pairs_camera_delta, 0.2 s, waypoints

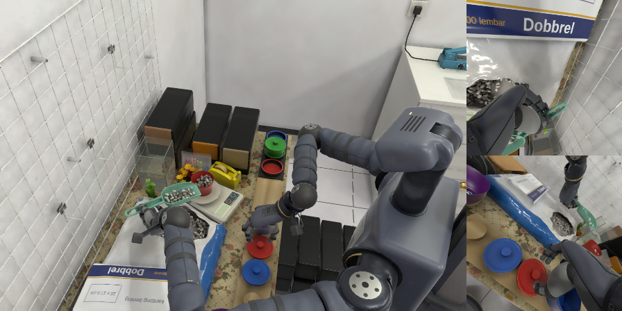R 85 256 1171, -3 74 67, -99 -9 5, 45, tips 15 17 125, 24 77 125, 6 76 125, -10 41 66, -21 39 60. L -276 165 1148, -61 -47 64, -2 -80 -60, 0, tips 15 -39 124, 21 -53 125, 4 -51 126, -12 -50 119, -28 -48 108. Base. Camera 1044, 3 -74 -67

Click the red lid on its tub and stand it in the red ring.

R: position x=+1 y=+13 z=+11 grip=-1 thumb thumb_x=+0 thumb_y=+0 thumb_z=+0 index index_x=+0 index_y=-1 index_z=+0 middle middle_x=+0 middle_y=-1 middle_z=+0 ring ring_x=+0 ring_y=-1 ring_z=-1 little little_x=+0 little_y=+0 little_z=+0 | L: position x=+1 y=+0 z=+0 rotation rx=+0.2 ry=+0.2 rz=+0.1 thumb thumb_x=+5 thumb_y=-28 thumb_z=-13 index index_x=-1 index_y=+16 index_z=-7 middle middle_x=+1 middle_y=+8 middle_z=-4 ring ring_x=+1 ring_y=+3 ring_z=-1 little little_x=+1 little_y=+2 little_z=+0 | base forward=+0 left=+0 turn_left=+0.0
